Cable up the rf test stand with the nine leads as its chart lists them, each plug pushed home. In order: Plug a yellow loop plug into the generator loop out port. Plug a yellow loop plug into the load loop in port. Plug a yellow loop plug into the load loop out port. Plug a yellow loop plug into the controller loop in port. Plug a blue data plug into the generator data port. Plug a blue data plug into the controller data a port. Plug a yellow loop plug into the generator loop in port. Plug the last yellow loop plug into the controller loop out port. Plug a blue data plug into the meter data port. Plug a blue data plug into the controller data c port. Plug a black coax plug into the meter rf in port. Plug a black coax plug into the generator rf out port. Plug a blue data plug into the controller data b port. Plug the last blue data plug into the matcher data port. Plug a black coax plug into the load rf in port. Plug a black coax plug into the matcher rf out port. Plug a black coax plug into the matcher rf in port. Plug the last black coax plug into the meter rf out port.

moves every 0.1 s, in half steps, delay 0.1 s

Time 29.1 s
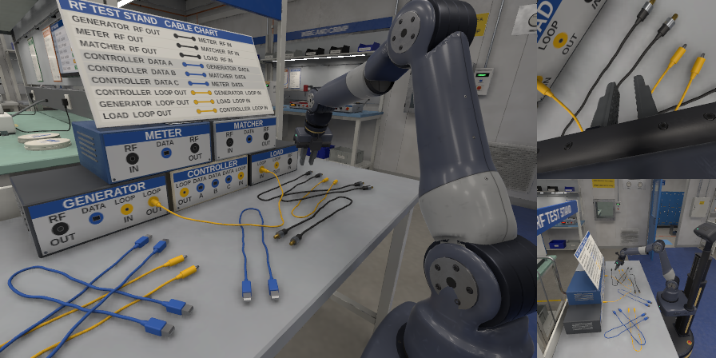C519 R538558467494591542599501512021e565477366

R605510517499570498500
R595520515499564498500
R582530511500556500500
R548536504500532500500
R518536501501512498500
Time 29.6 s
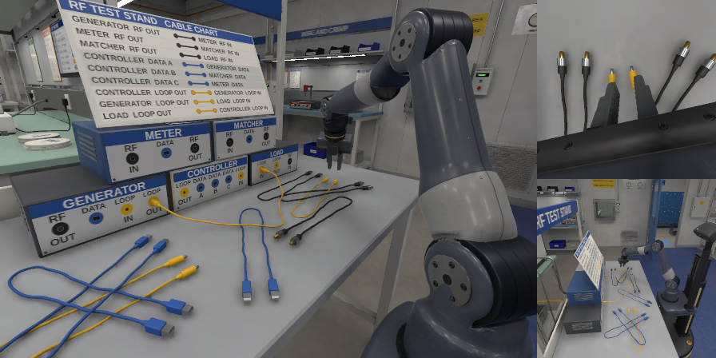C519 R563563471518591538590501456021e568479371

R501524498
hold
hold
hold
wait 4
R500512500
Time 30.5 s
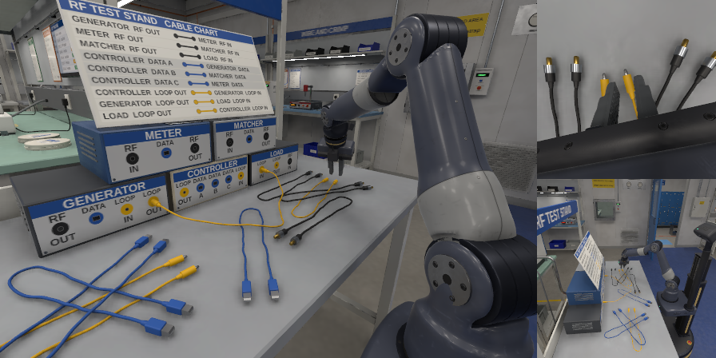C519 R563567471519591537589500454021e568481373

R502524501500498500500
R502532501
R502530501
R502528501
R502520499
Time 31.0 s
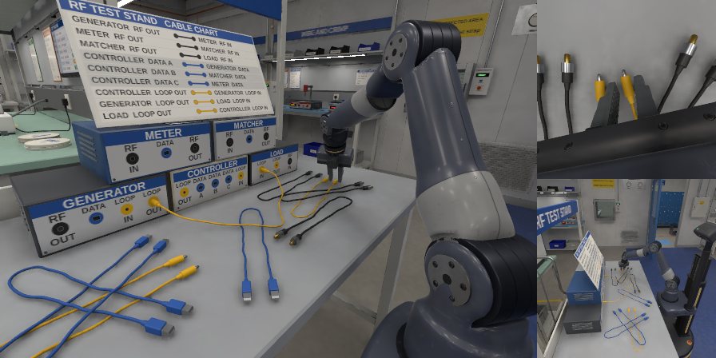C519 R563575471519591537589500454021e568482376

R501510498
R501502498500500500478
hold
hold
hold
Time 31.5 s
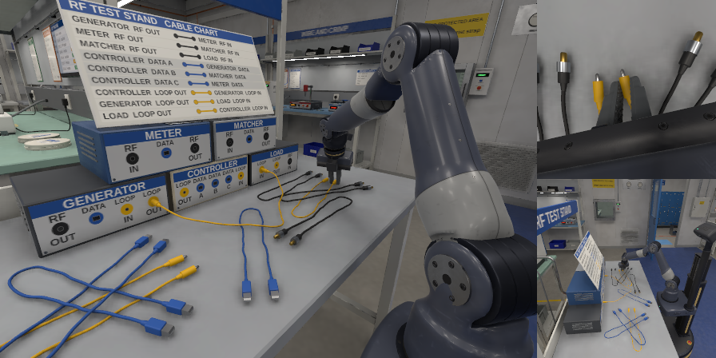C519 R563576471519591538589500455012e568483377

R502500499
R502484499
R500462500500498500500
R487436501500488500500
R473426499500472500500
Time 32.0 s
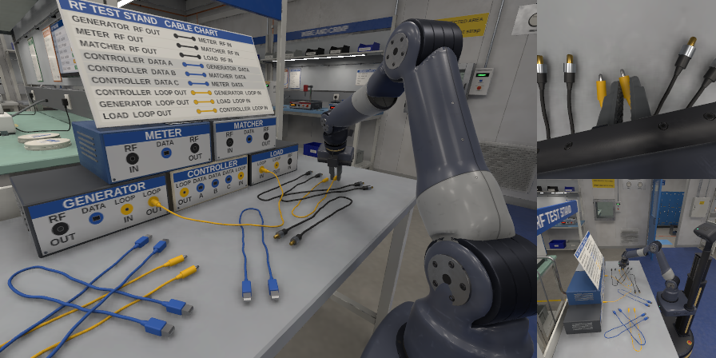C519 R563571471518591538590500456011e568482375

R452438500500452500500
R436462500500436500500
R430478500499430502500
R430482500499428502500
R428486500501426502500
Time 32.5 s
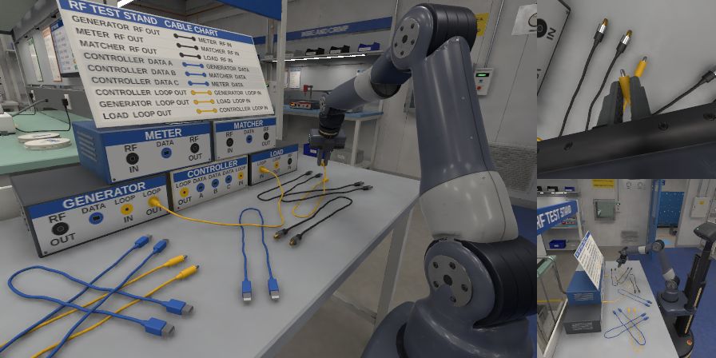C519 R548559471497591542600500507011e568478369

R426494499501426502500
R426502497499428502500
R428508500500430500500
R435522510502446501500
R445534519499466502500
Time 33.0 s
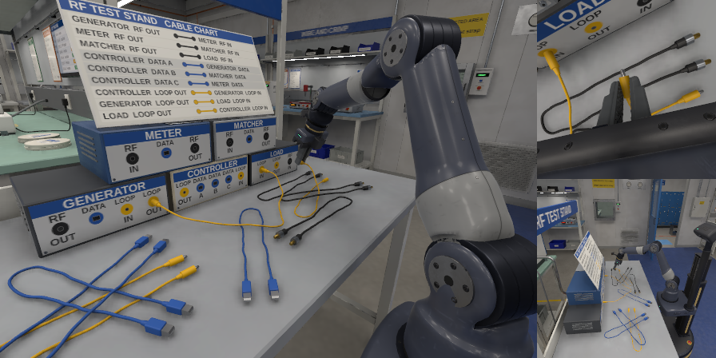C519 R528559471472591532575500566011e566481374

R459530522499484502500
R472520522
R484508512
R497502503
hold
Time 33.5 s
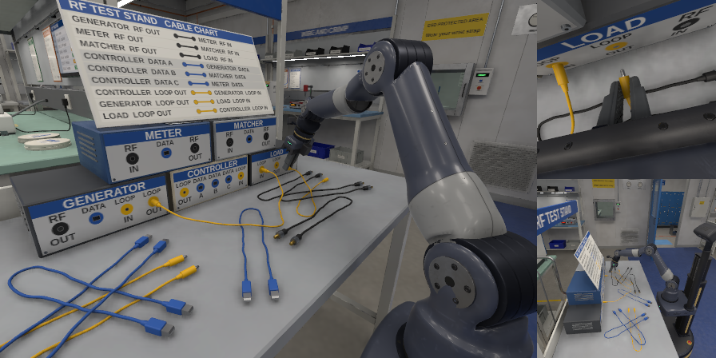C519 R519565476468590528567501574011e562488382

R502498499
R500498500
R494498507
R486498513502500499500
R483500516
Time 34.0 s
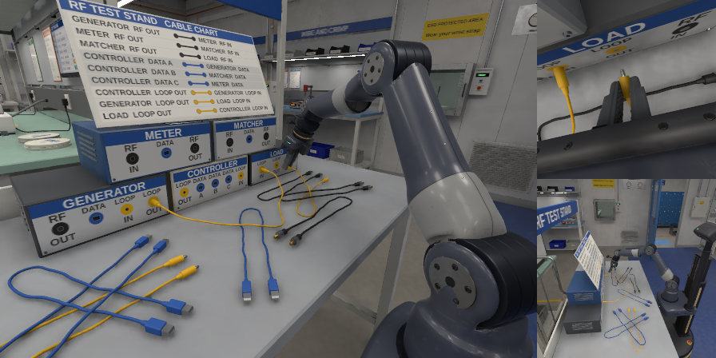C519 R519565477468590529567500574011e561489383

R483498516502500501500
R486498515
R487498511
R486498513
R485496517
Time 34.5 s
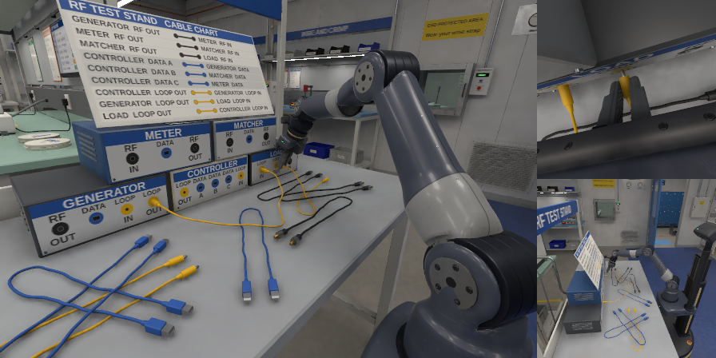C519 R514565481468590529567500574011e559492386

R482498520
R480498522
R485498517
hold
R494498509
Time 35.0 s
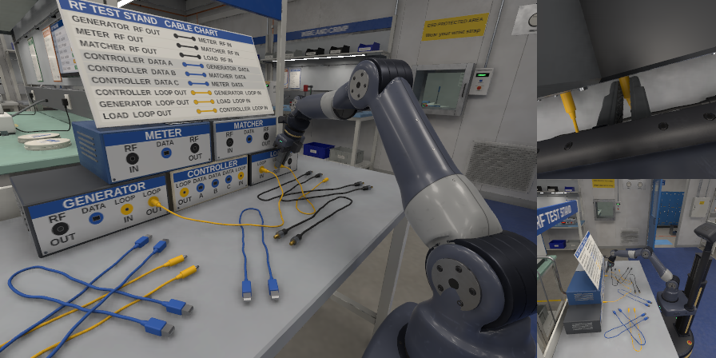C519 R513565483470591527567500574012e557496389

R501496502
R504496501
R502496501
R502496501
hold
R502496501502500501510
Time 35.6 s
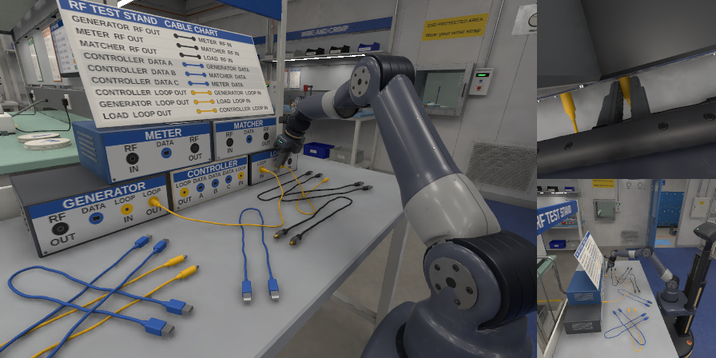C519 R513565483468590529567500574011e558494388

hold
hold
hold
R502496499
R508482492
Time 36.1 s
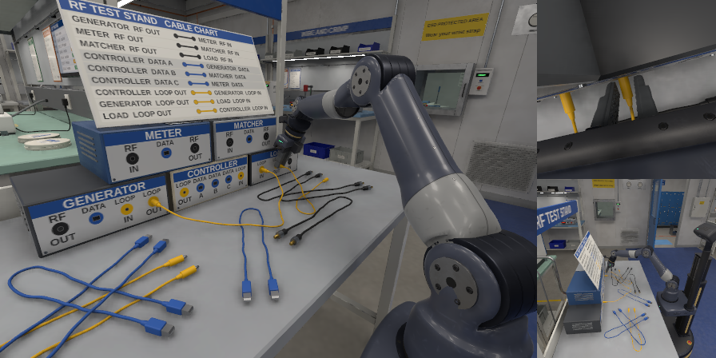C519 R513565483468590530567499574021e558494388

R519464484500502500500
R541452469500510500500
R560454462500524500500
R567474472500546500500
R567496489500566500500
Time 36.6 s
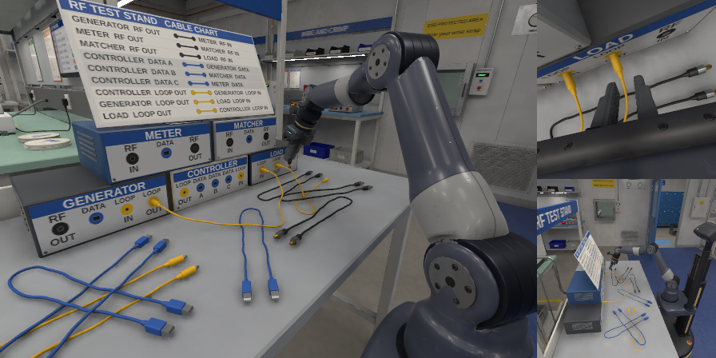C519 R523556477472590534577499564021e562486380

R562508500498572499500
R562508502499574498500
R564506500501576498500
R563506498500576500500
R563506498500576500500
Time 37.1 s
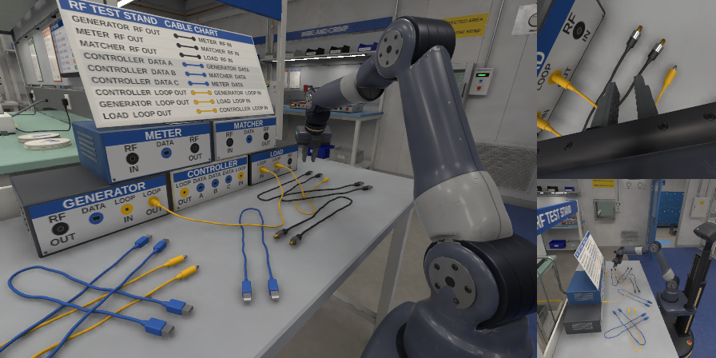C519 R540558477500590543600500501021e564482374

R565510498501576498500
R561516497501572498500
R555524496500564500500
R534536496500540500500
R513540499500516500500
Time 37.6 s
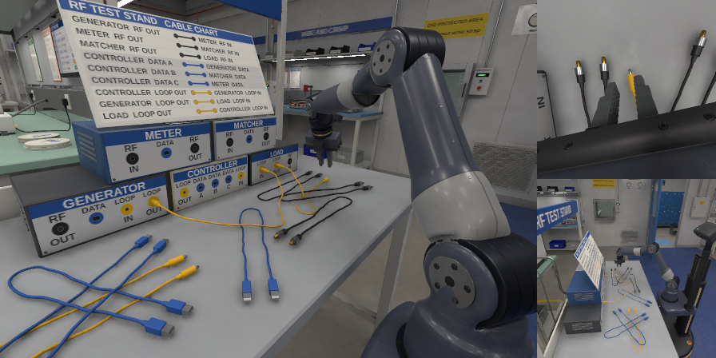C519 R556562477525590535581500442021e563485378

R501526498
R501506498
hold
hold
R499512498500498500500
R499524498
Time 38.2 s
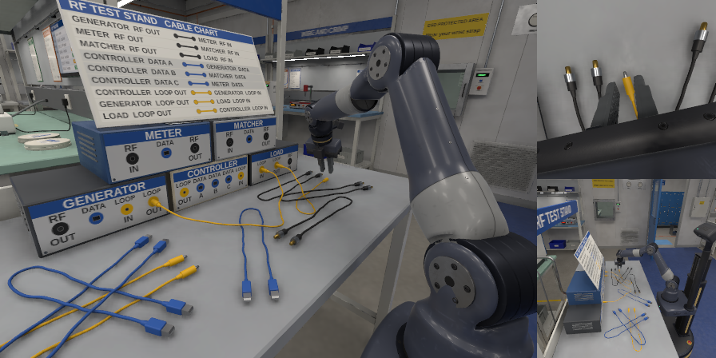C519 R556567476526590534579500439021e563486380

R498532499500498500500
R499532498
R501528498499498502500
R501520498
hold
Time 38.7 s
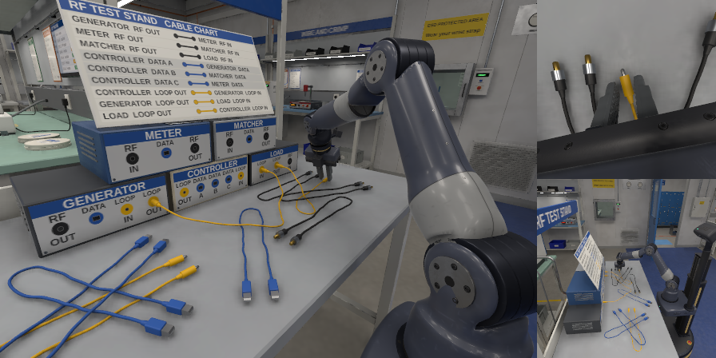C519 R556576476525591534580500440021e562488383

R501502498500500500478
hold
hold
hold
hold
hold
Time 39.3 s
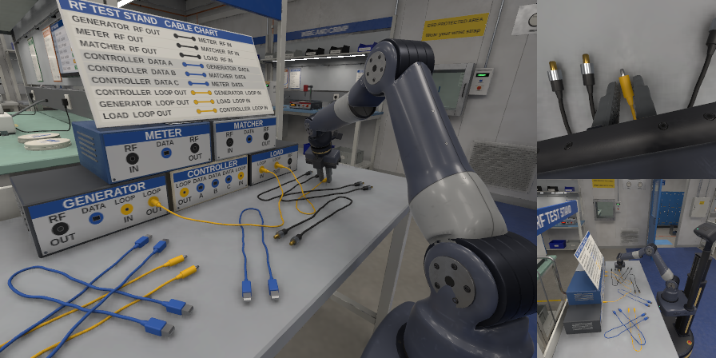C519 R556576476525591534580501441015e562488383

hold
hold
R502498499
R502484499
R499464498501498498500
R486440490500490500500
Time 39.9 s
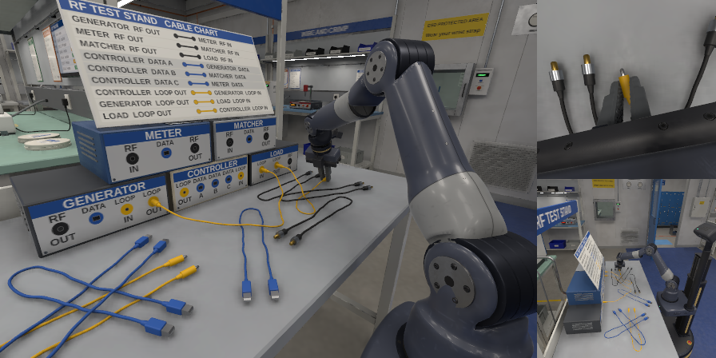C519 R556574476525591534580500440011e563488382

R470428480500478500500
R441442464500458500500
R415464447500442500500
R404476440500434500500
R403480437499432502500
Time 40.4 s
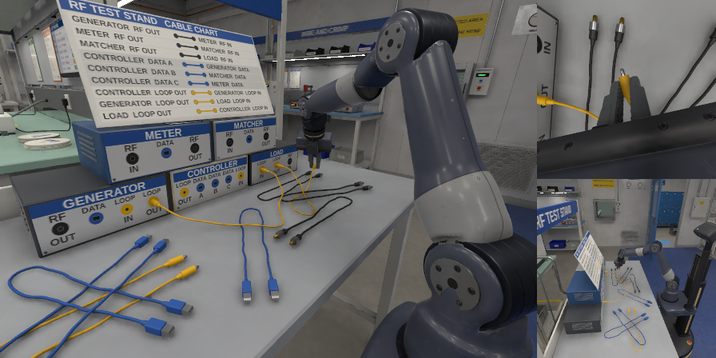C519 R541560467512590541596499473011e562480371

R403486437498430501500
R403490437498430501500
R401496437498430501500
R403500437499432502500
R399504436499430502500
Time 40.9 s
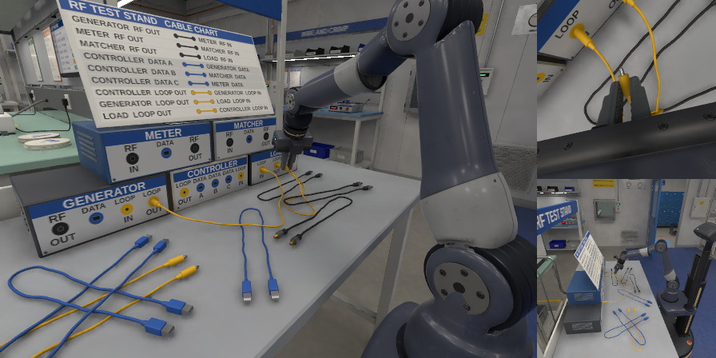C519 R514558450485591539593499537012e561474358

R404508442499434502500
R422522467498452501500
R437534494498472501500
R457532514499488502500
R472520520
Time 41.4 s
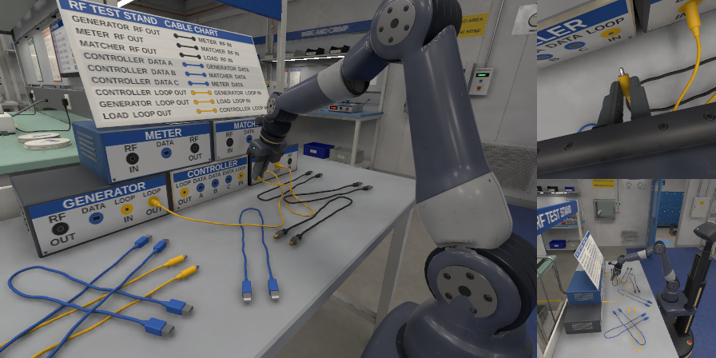C519 R492563441469591528568500573011e555476359

R488508513
R497502505500500500500
hold
hold
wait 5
R496502507498500499500
